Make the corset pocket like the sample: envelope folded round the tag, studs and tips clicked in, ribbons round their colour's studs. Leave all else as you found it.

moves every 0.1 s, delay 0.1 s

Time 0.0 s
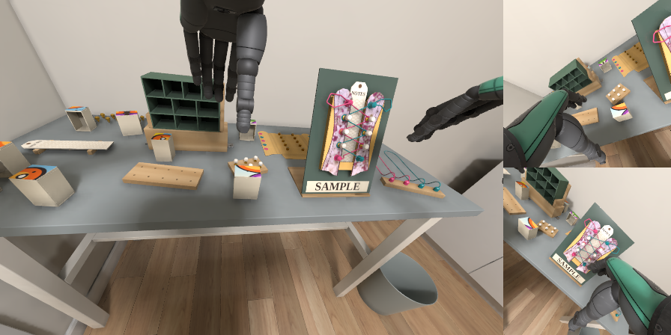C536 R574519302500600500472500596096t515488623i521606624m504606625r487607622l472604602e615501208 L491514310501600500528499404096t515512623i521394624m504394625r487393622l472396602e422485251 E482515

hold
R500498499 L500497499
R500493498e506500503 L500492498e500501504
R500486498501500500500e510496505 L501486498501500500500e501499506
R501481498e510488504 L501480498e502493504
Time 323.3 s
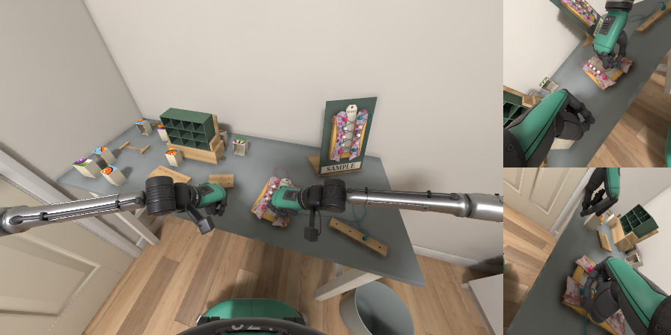C546 R519624322500599512412494547000t518539605i519550607m507545563r490543556l478541551e610543271 L471613316500600499439499421000t509453621i521452624m506456569r490459561l479460555e378547266 E500541

R502509500
R503511499
R503512499
hold
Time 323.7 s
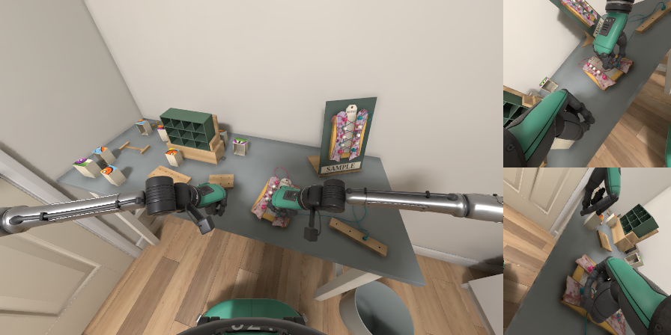C546 R519624323499599512412494547000t518540605i520550606m507545563r490543556l478541551e610544272 L471613316500600499439499421000t509453621i521452624m506456569r490459561l479460555e378547266 E500541

hold
R502508499t501508497i502493496
R501505500t500502499i500500499m499500502r500498502l501499503
R500502500t500494502i499509501m499499507r500498506l501498507
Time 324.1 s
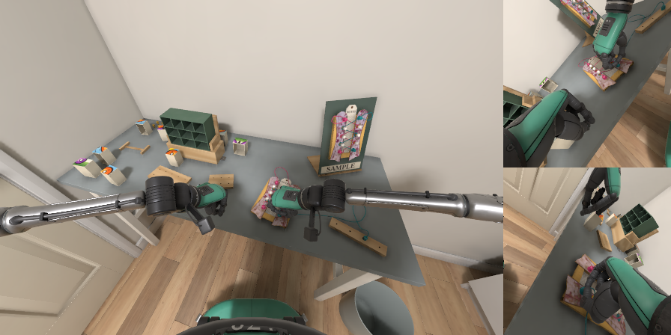C546 R519624322500599512412494547000t518540604i519551606m507545563r490543556l478541551e610543271 L471613316500600499439499421000t509453621i521452624m506456569r490459561l479460555e378547266 E500541

R500499500t499491504i498512502m500499509l500499505
R499498500t500490504i498512502m500499507l500499502
R500498500t500492502i499505501r500500502l500500502
Rt500497499m500500502r500500502e499496502
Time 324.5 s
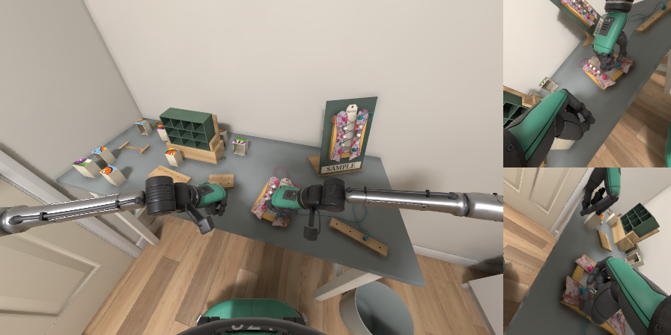C546 R519624322500599511412495548007t517531607i518563608m506543573r490541562l479539557e610543271 L471613316500600499439499421000t509453621i521452624m506456569r490459561l479460555e378547265 E500541

R500498500t500501499r500500502l500500502
R500495500r500500502
R500492500r500500502
R500485501
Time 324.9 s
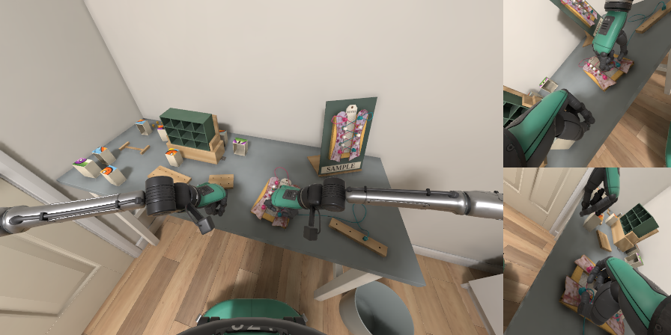C546 R519622322500599511412495548008t517530606i518564608m507543574r490541565l478539559e610542271 L471613316500600499439499421000t509453621i521452624m506456569r490459561l479460555e378547265 E500541

R501478500
R505476498500501500500
R511478497500503500500
R527486492500506500500
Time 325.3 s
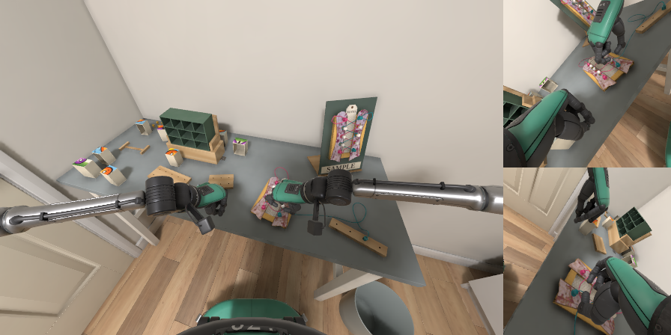C546 R521614322500599512413495548008t517531606i518564608m507543574r490541566l478539559e613538268 L471613316500600499439499421000t509453621i521452624m506456569r490459561l479460555e378547265 E500541

R543495487500509500500
R553500483500511500500
R556500482500512500500
R556500482499512500500
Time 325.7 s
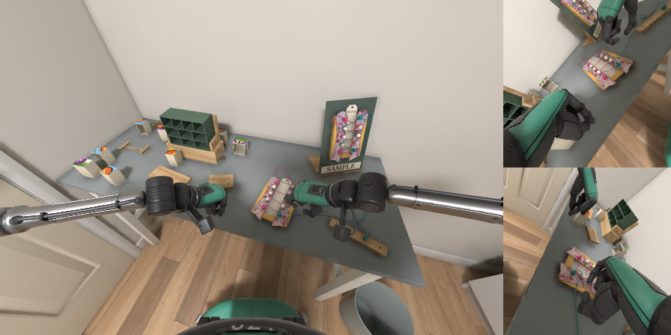C546 R539611316502599512420494560008t517531606i518564608m507543574r490541566l478539559e622535246 L471613316500600499439499421000t509453621i521452624m506456569r490459561l479460555e378547265 E500541

R555501482499512500500
R556502482499512499500
R556503483500512499500e499492447
R554505483500512499500e495493452
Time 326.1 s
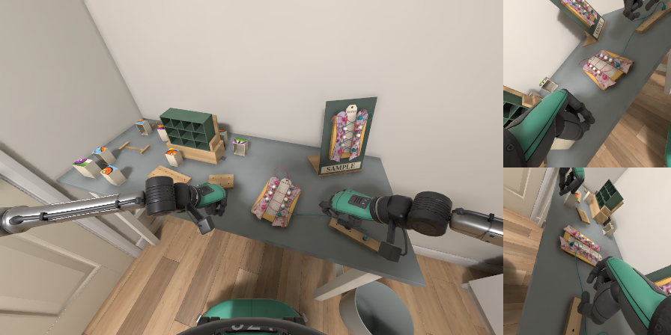C546 R563612308504599511432494573008t517531606i518564608m507543574r490541566l478539559e624531221 L471613316500600499439499421000t509453621i521452624m506456569r490459561l479460555e378547265 E500541

R550507484500511500500e493493462
R537511488499508500500e495495479
R522513493499504499500
R509509498
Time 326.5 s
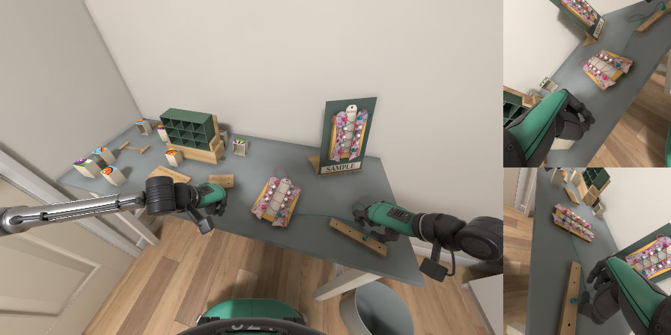C546 R581615303505599510443494582008t517531606i518564608m507543574r490541566l478539559e622528211 L471613316500600499439499421000t509453621i521452624m506456569r490459561l479460555e378547266 E500541

R503502500500501500500
hold
hold
R499500500
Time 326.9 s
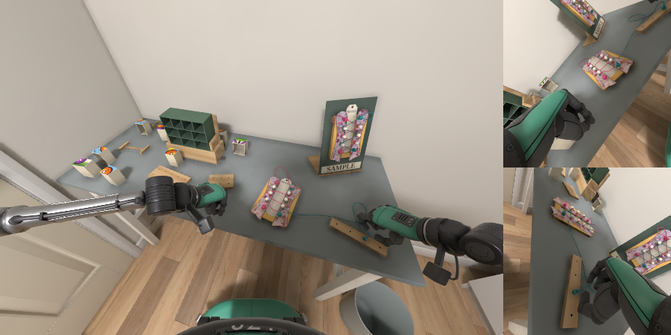C546 R583617302505599510444495583008t517531606i518564608m507543574r490541566l478539559e622528210 L471613316500600499439499421000t509453621i521452624m506456569r490459561l479460555e378547265 E500541

hold
R500505500
R500515500
R500519500
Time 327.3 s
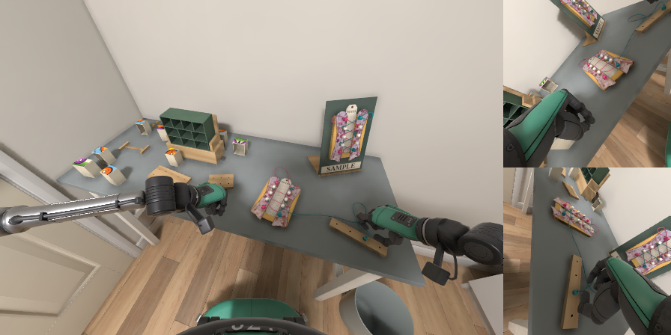C546 R583618302506599510444495583008t517531606i518564608m507543574r490541566l478539559e622529212 L471613316500600499439499421000t509453621i521452624m506456569r490459561l479460555e378547265 E500541

R500516500
R500510500
hold
hold
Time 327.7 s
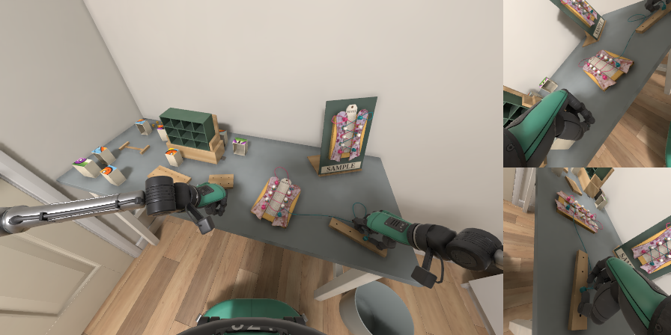C546 R583625302505599510444495583008t517531606i518564608m507543574r490541566l478539559e623530215 L471613316500600499439499421000t509453621i521452624m506456569r490459561l479460555e378547265 E500541

hold
hold
Rt500502500i500497500
Rt500504500i501495500
Rt500504500i501495500
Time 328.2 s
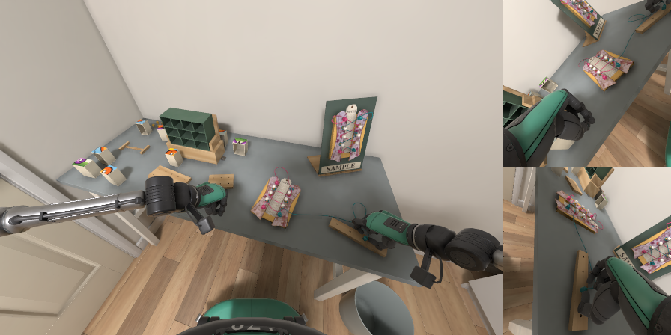C546 R583624302505599510444495583005t517533607i518561608m507543574r490541566l478539559e623530215 L471613316500600499439499421000t509453621i521452624m506456569r490459561l479460555e378547265 E500541

R500499500t500503500i501495500
Rt500502500i500495500
Rt500502500i500495500
Rt500498499i500499499
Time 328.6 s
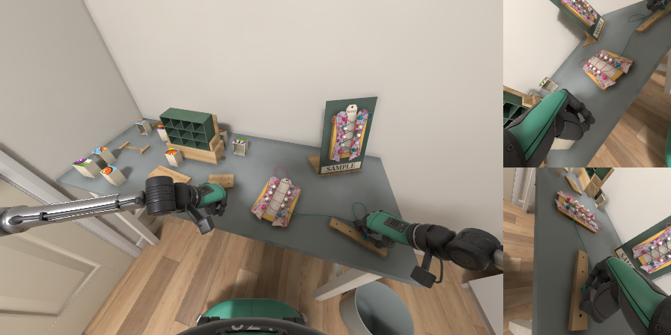C546 R583624302505599510444495583000t517535607i519556609m507543574r490541566l478539559e623530215 L471613316500600499439499421000t509453621i521452624m506456569r490459561l479460555e378547265 E500541

Rt501501498i501498498m500500499r500500499
Rt501504497i501496497m500500497r500500497l501500498
Rt501506497i501494497
Rt500503499i500497499m500500497r500500497l501500497 Lt503501500
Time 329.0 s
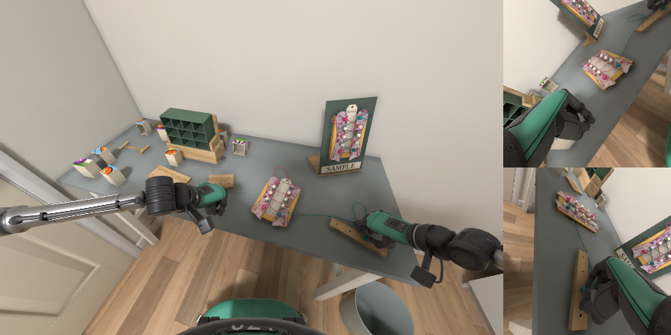C546 R583624302506599510444495583000t518537605i519552606m507544571r490541564l479539557e623530215 L471613316500600499439499421000t509453621i521452624m506456569r490459561l479460555e378547266 E500541

Rm500500497r500500497
Rt500502500i500498500m500500497l500500498
Rm500500497r500500497l500500498
Rt500504499i500497499m500500497l500501498
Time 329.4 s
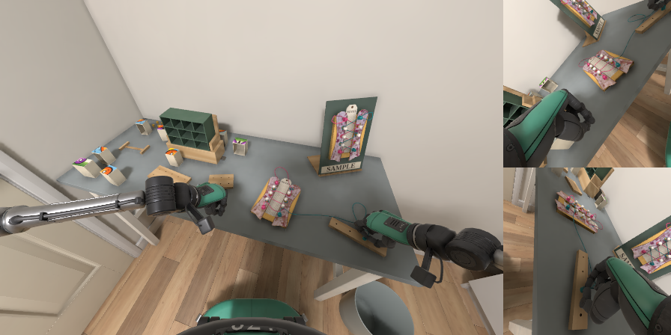C546 R583624302505599510444495583000t518538605i519551606m507544568r490540560l479539555e623530215 L471613316500600499439499421000t510454621i521452624m506456569r490459561l479460555e378547266 E500541

Ri501496499m500500497r500501497l500501498
Rt500505499m500500497l500501498 Lt502501501
Ri501496498m500501498l500501498
Rt500505498i500495498m500501498r499501498
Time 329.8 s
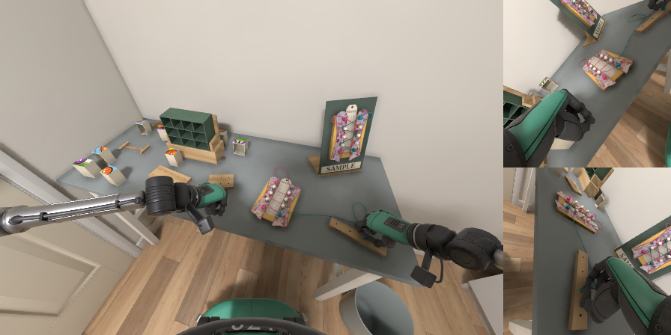C546 R583624302505599510444495583000t518539605i520551607m507544564r491541558l479541552e623530215 L471613316500600499439499421000t510454621i521452624m506456569r490459561l479460555e378547266 E500541

Rl500501499
Rr499501499
R501500500t500505498r500501499
R501493500
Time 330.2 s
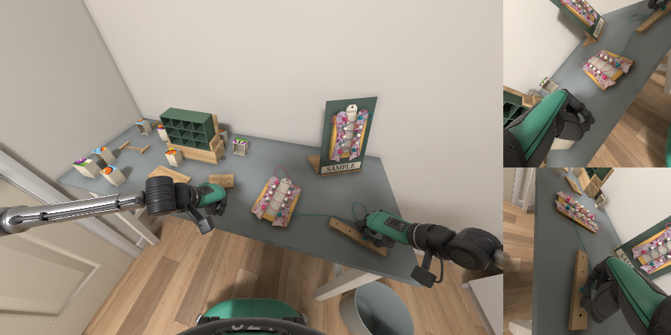C546 R583624302506599510444495583000t518539606i519550607m507545563r490542556l478542551e623530215 L471613316500600499439499421000t510454621i521452624m506456569r490459561l479460555e378547266 E500541

R499484500500499500500
R493479501500497500500t500506497i501494497
R484481503500495500500
R470489506500490500500
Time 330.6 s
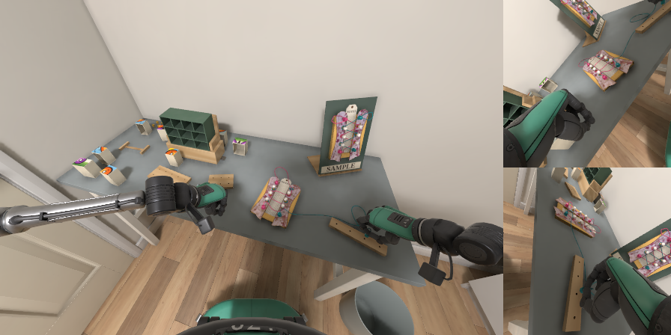C546 R580617303505599510441495580000t518539606i519550607m507545563r490543556l478542551e622528213 L471613316500600499439499421000t510454621i521452624m506456569r490459561l479460555e378547266 E500541

R458497508500485500500t500507497
R452501509500483500500
R451502509500483500500
R451502509500484500500
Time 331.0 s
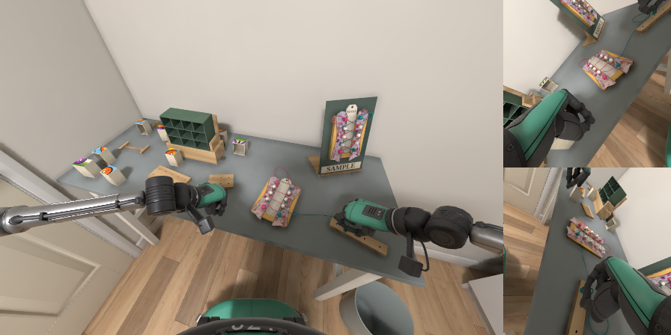C546 R561616306503599511424495565000t518539606i519550608m507545563r490543556l478542551e624531227 L471613316499600499439499421000t510454621i521452624m506456569r490459561l479460555e378547265 E500541

R451502509500484501500 Lt502501500
R452500511500487501500
R454498515500491500500e489507550
R455497520500495500500
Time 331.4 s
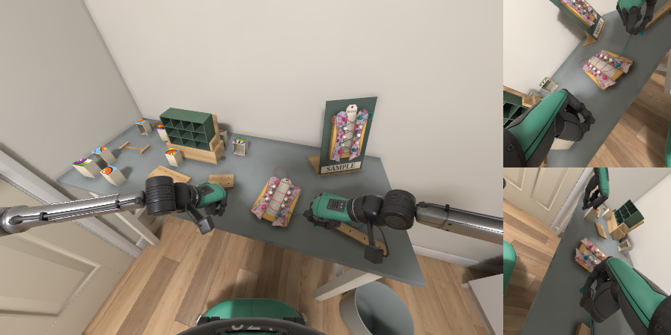C546 R540617311501599511413495549000t518539606i519550608m507545563r490543556l478542551e621536248 L471613316499600499439499421000t510454621i521452624m506456569r490459561l479460555e378547266 E500541

R459496521
R474497512
R491498504
hold
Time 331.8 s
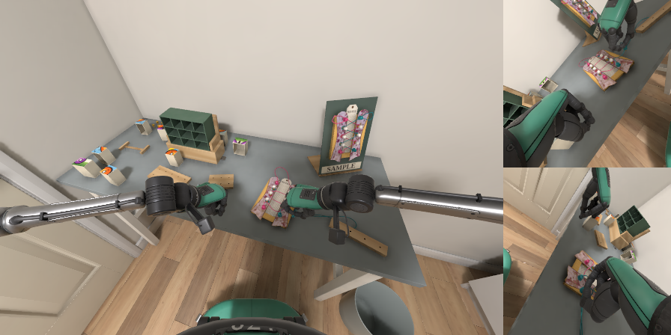C546 R529615317501599511412496547000t518539606i519550608m507545563r490543556l478542551e617538260 L471613315500600499439499421000t510454621i521452624m506456569r490459561l479460555e379547265 E500541

hold
Li501499501
hold
hold
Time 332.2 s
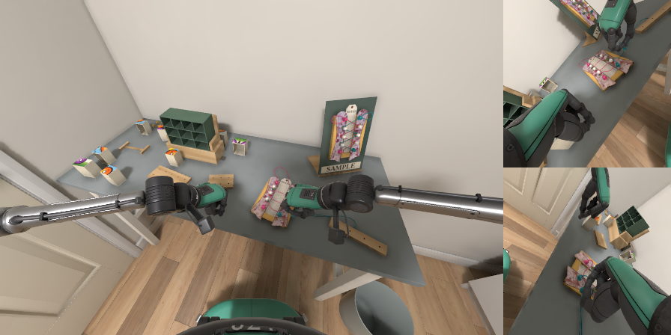C546 R529615317500599511412495547000t518539606i519550608m507545563r490543556l478542551e617538260 L471613316500600499439499421000t510454621i522452625m506456569r490459561l479460555e378547265 E500541

Li500499500
R498500501
R484499508
R468498517
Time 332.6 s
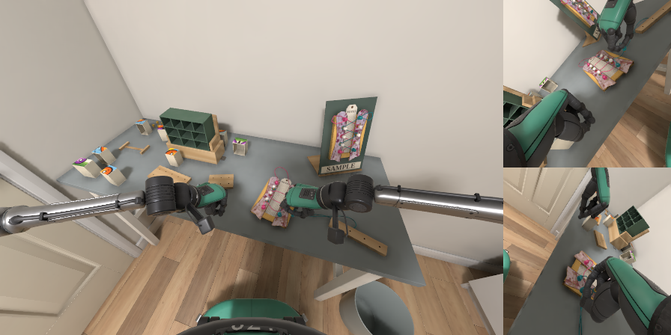C546 R526615319500599511412495548000t518539606i519550608m507545563r490543556l478542551e615539263 L470613316499600499439499421000t510454621i522452624m506456569r490459561l479460555e378547266 E500541

R460498522
R460499522
R462501520
R463503519e471507529
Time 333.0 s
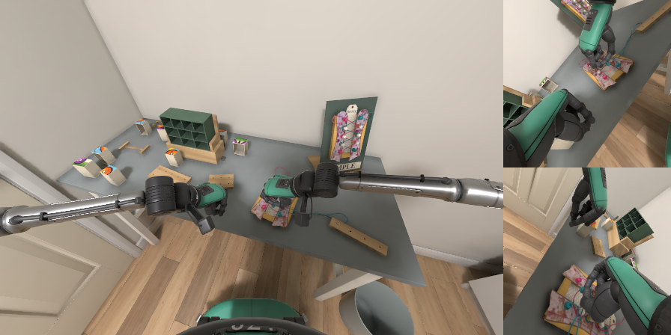C546 R510615328501599511412496547000t518539606i519550608m507545563r490543556l478542551e604543278 L471613316500600499439499421000t510454621i522452624m506456569r490459561l479460555e378547265 E500541

R465506519e470507526 Lt502500501
R469511519e470509522
R476515519501500500500e475510516
R485517520e479509512
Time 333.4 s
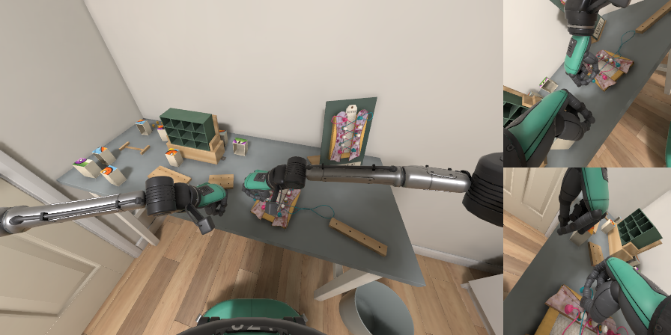C546 R497620336501599511412496547000t518539606i519550608m507545563r490543556l478542551e591546288 L471613316500600499439499421000t510453621i522452625m506456569r490459561l479460555e379547265 E500541

R499513523e488503507 Li499500500
R511505527
R518498529
R521496526
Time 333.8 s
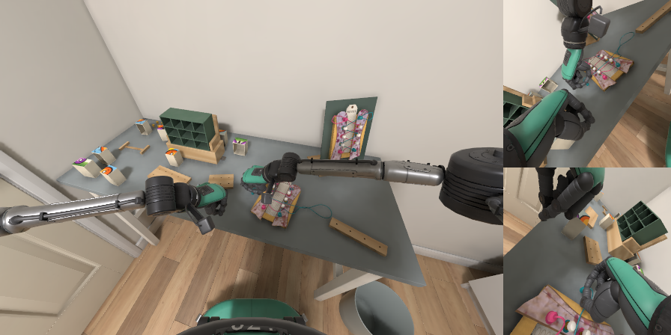C546 R499623347500599511412495547000t518539606i519550608m507545563r490543556l478542551e588546291 L471613316500600499439499421000t510454621i521452625m506456569r490459561l479460555e378547265 E500541

R522491518
R522485509
R523482501
R524482497 Lt502501500
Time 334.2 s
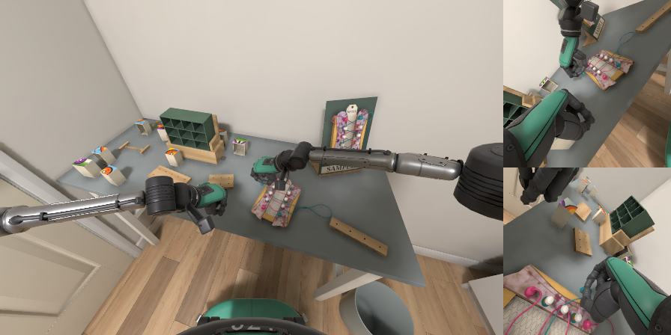C546 R509617352500599512412495547000t518539606i519550608m507545563r490543556l478542551e593542288 L471613316500600499439499421000t510454621i521452625m506456569r490459561l479460555e378547265 E500541

R526485492 Li501500500
R528489487e524490482
R528494479e525492478
R526499473e525495475
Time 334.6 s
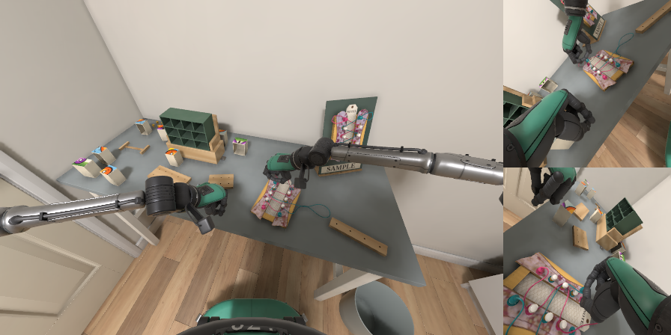C546 R520612346500599512412495547000t518539606i519550608m507545563r490543556l478542551e603538280 L471613315500600499439499421000t510454621i522452625m506456569r490459561l479460555e378547265 E500541

R517501479e516497483
hold
hold
hold
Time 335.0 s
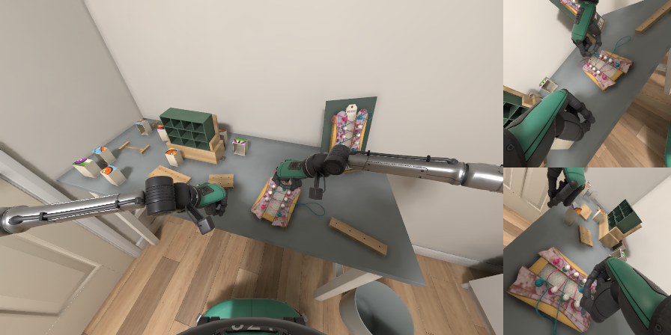C546 R524613341500599512412495547000t518539606i519550608m507545563r490543556l478542551e607538276 L471613316500600499439499421000t510454621i522452625m506456569r490459561l479460555e378547266 E500541

hold
hold
Li499500500
R497499504
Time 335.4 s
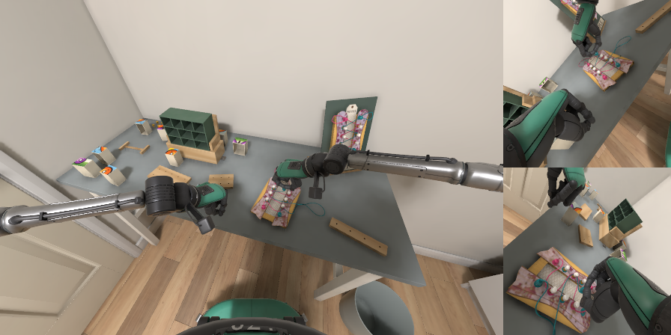C546 R524613341500599512412495547000t518539606i519550608m507545563r490543556l478542551e607538276 L471613316500600499439499421000t510454621i522452625m506456569r490459561l479460555e378547266 E500541

R488496514
R478494522500501500500
R470495522
R466498517
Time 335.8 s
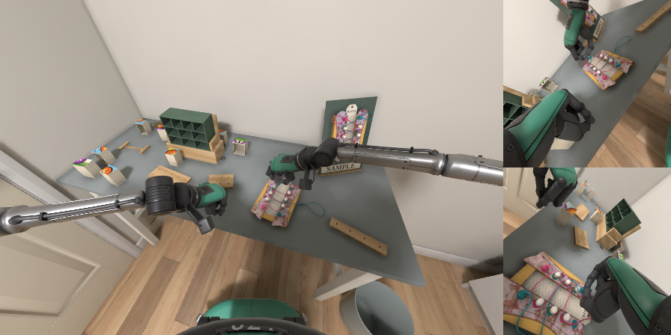C546 R516611349500599511412495548000t518539606i519550608m507545563r490543556l478542551e600538283 L471613316500600499439499421000t510454621i521452625m506456569r490459561l479460555e378547265 E500541

R463500511
R463499502e475500518
R466495489
R475486480
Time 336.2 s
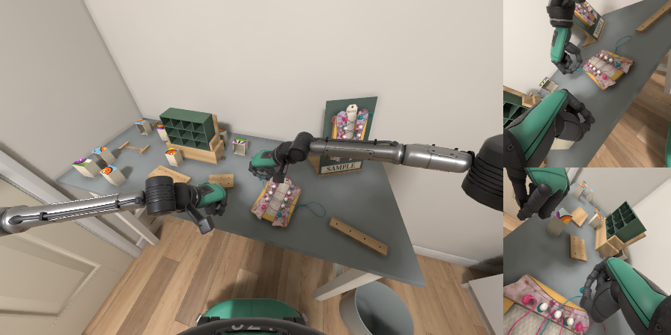C546 R501611350501599511412495548000t518539606i519550608m507545563r490543556l478542551e590539291 L471613316500600499439499421000t510454621i521452625m506456569r490459561l479460555e378547265 E500541

R491474477
R506464478
R515460479
R518460479e523480483
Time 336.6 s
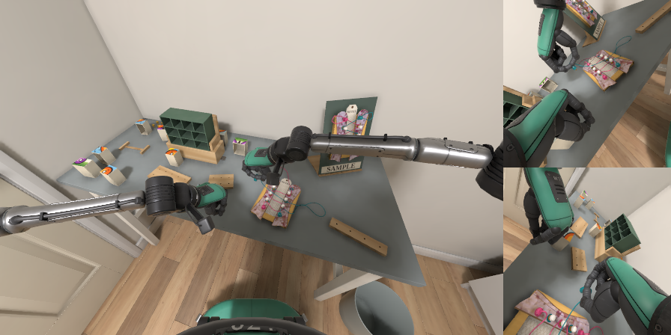C546 R501597340501599512413495548000t518539606i519550608m507545563r490543556l478542551e596534287 L471613316500600499439499421000t510454621i521452625m506456569r490459561l479460555e378547265 E500541

R518463478e523481481 Li501500500
R518466475e522485479
R518469471e523488476
R519471469
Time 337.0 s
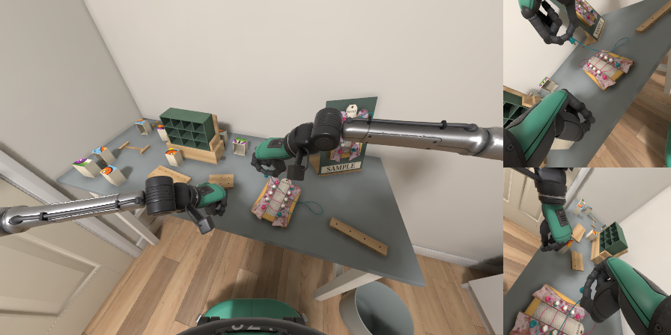C546 R508582329501599512412494548000t518539606i519550608m507545563r490543556l478542551e606527278 L471613316500600499439499421000t510454621i522452625m506456569r490459561l479460555e378547265 E500541

R519473469499500500500
R518473468
R518473468 Li499500500
R515477473
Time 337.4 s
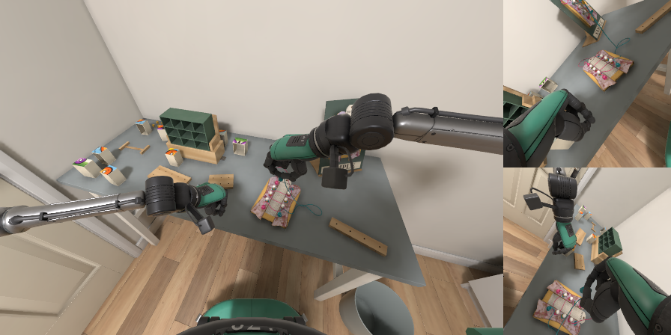C546 R516571316500599512413494548000t518539606i519550608m507545563r490543556l478542551e615524265 L471613316500600499439499421000t510454621i522452625m506456569r490459561l479460555e378547265 E500541

R508488485
R503497495
hold
hold
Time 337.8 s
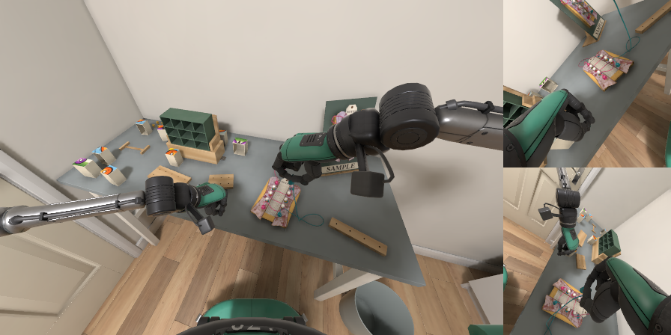C546 R518568312501599512412495548000t518539606i519550608m507545563r490543556l478542551e617524261 L471613316500600499439499421000t510454621i521452625m506456569r490459561l479460555e378547265 E500541

hold
hold
hold
hold
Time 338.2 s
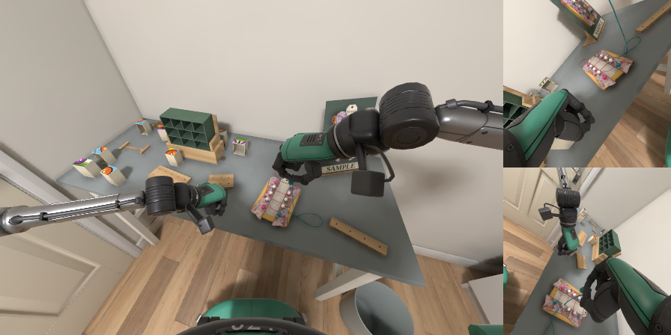C546 R518568312501599512412495548000t518539606i519550608m507545563r490543556l478542551e617524262 L471613316500600499439499421000t510454621i521452625m506456569r490459561l479460555e378547266 E500541

hold
hold
hold
hold
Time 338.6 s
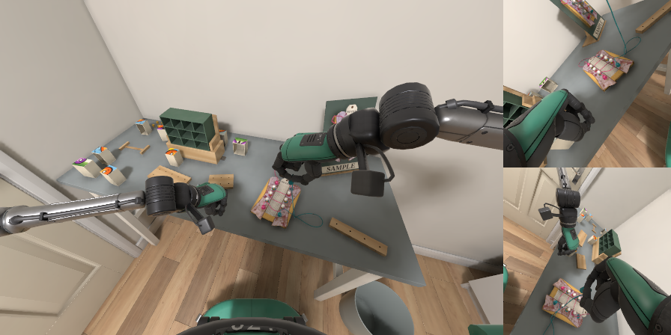C546 R518568312501599512412495548000t518539606i519550608m507545563r490543556l478542551e617524261 L471613316500600499439499421000t510454621i521452625m506456569r490459561l479460555e378547265 E500541

hold
hold
hold
hold
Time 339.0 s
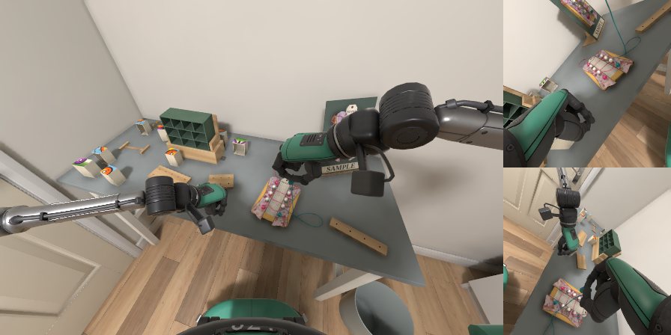C546 R518568312501599512412495548000t518539606i519550608m507545563r490543556l478542551e617524261 L471613316500600499439499421000t510454621i521452625m506456569r490459561l479460555e378547265 E500541

hold
Li501500500
hold
hold
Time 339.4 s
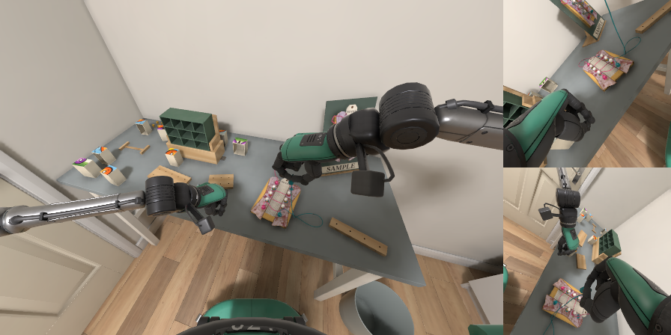C546 R518568312501599512412495548000t518539606i519550608m507545563r490543556l478542551e617524262 L471613316500600499439499421000t510454621i522452625m506456569r490459561l479460555e378547265 E500541

hold
hold
hold
Li499500500
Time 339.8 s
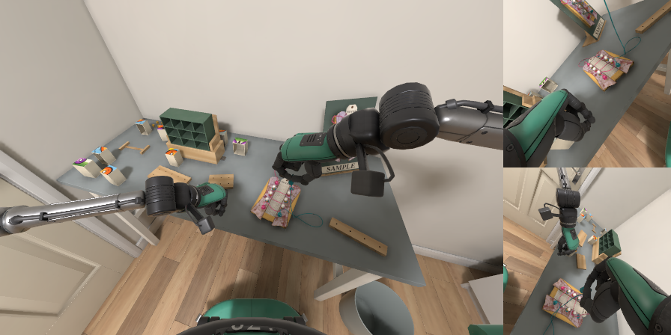C546 R518568312501599512412495548000t518539606i519550608m507545563r490543556l478542551e617524262 L471613316500600499439499421000t510454621i522452625m506456569r490459561l479460555e378547265 E500541

hold
hold
hold
hold
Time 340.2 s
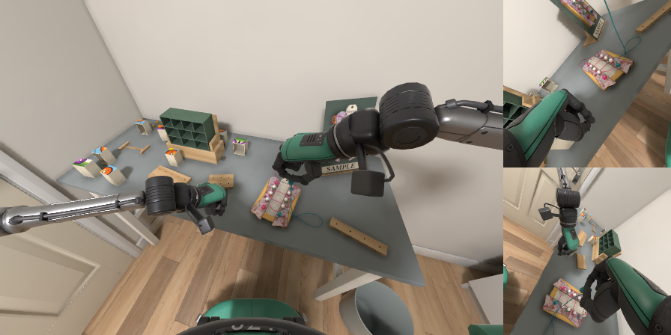C546 R518568312501599512412495548000t518539606i519550608m507545563r490543556l478542551e617524262 L471613316500600499439499421000t510454621i521452625m506456569r490459561l479460555e378547265 E500541

R486505515
R472511529
R467515533e472496541
R468517531
